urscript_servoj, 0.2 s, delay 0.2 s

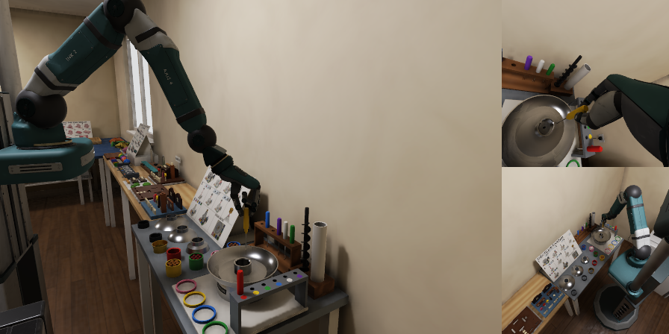R joints 24 42 114 -13 0, 568 -209 258, 0 0 -100, 91 -41 0, 3, tips 15 34 124, 16 60 125, 7 44 63. Torso joints 842. Base. Camera 325 -962 564, 31 92 -22, 95 -32 0
servoj([0.4174, 0.7318, 1.9847, -0.2243, 0.0018])
rq_move(248)
set_thumb([0.015, 0.034, 0.124])
set_index([0.016, 0.060, 0.125])
set_middle([0.007, 0.044, 0.063])
set_torso([0.842])
set_base([0.000, 0.000, 0.0000])

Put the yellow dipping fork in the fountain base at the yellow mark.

servoj([0.5888, 0.7734, 1.8855, -0.1641, 0.0004])
rq_move(255)
set_thumb([0.016, 0.044, 0.121])
set_index([0.018, 0.051, 0.122])
set_middle([0.007, 0.045, 0.063])
set_base([0.000, 0.000, -0.0002])
